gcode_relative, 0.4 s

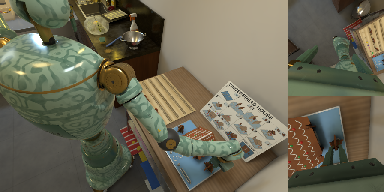R 1 -752 100, -1 0 -100, -71 -70 1, 18. L 346 223 520, 0 0 -100, 0 -100 0, 110. Base. Camera -335 -433 942, 62 16 -77, 29 -96 3

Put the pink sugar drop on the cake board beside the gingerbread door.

T1 G91 G1 X-0.6 Y-0.3 Z15.6
